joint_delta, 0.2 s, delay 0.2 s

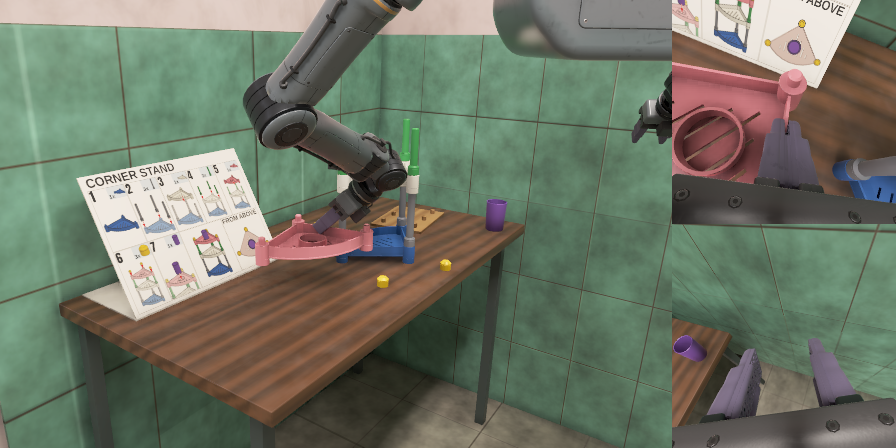R joints 83 75 -114 111 -13 -45 -67, 563 -432 1039, 76 -20 -62, -26 -97 0, 48. L joints 27 39 -63 86 -11 -87 -54, 499 353 847, 34 64 -69, 89 -46 0, 2. Torso joints 622. Base. Camera -702 424 1245, 95 -8 -31, -8 -100 1

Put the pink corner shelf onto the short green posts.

R500500500500500499500500 L522608468648449561457498 B500500500
